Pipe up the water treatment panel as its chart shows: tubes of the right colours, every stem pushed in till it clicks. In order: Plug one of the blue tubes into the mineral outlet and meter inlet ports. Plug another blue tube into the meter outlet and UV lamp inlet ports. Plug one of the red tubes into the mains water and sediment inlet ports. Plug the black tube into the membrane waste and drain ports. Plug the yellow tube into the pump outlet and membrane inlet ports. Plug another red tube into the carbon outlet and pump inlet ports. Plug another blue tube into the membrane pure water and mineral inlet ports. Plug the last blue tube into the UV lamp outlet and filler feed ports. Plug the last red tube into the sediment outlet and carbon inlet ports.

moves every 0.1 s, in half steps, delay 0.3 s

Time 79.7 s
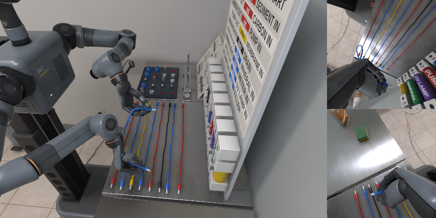C542 R474668355582557509454573449004t517539622i525559624m506560624r487555621e382611307 L481626391583517446530406517004t515463623i524442626m506443625r487449620e449607505

R598498481 L605500493
R610500486 L603498494
R612502489502500499500 L596498490
R604504496 L581498487
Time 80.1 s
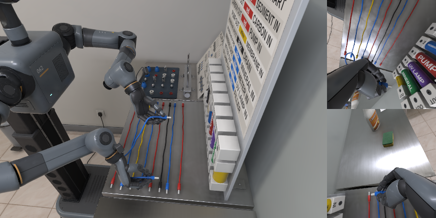C542 R484666344584550521479567429004t516539622i525559624m506560625r487554621e379606305 L497629384580509440520403512004t515463623i524442626m506443625r487449620e451606500

R590508500e573518536 L561496479
R572514508500502500500e565506534 L544496472
R552522518e551504530 L533496469
R537528524e544508529 L528496467
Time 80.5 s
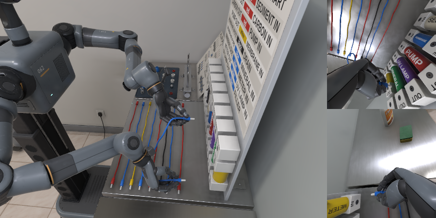C542 R508667341584549522480567428004t516539622i525559624m506560625r487554621e394614311 L517629381580509440521403512004t515463623i524442626m506443625r487449620e452603493

R532528526e537510528 L524496465
R528528524e530514527 L522496468t504485495i499512496m500505498
R524524519e527502522 L517496476t504483494i499514495m500506497
R516516514e521492514 L510496486t504485495i499513496m500505498
